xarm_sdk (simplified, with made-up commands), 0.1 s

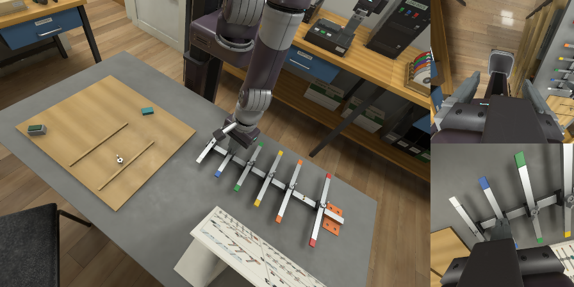R 246 -422 59, 1 -1 -100, 99 -15 1, 2. L 349 27 321, 0 0 -100, 0 -100 0, 94. Base. Camera 323 -799 593, -20 54 -81, 82 55 16
right.set_servo_cartesian([245.6, -421.5, 59.0, 179.6, 0.5, 81.2])
right.set_gripper_position(22)
left.set_servo_cartesian([349.4, 26.9, 321.4, -180.0, 0.0, 0.0])
left.set_gripper_position(850)
base.move(0.0, 0.0, 0.0)

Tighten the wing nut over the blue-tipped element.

right.set_servo_cartesian([244.5, -420.7, 52.8, 179.6, 0.0, 53.1])
right.set_gripper_position(4)
left.set_servo_cartesian([349.6, 26.3, 321.4, -179.9, -0.1, 0.0])
base.move(0.1, -0.1, 0.0)
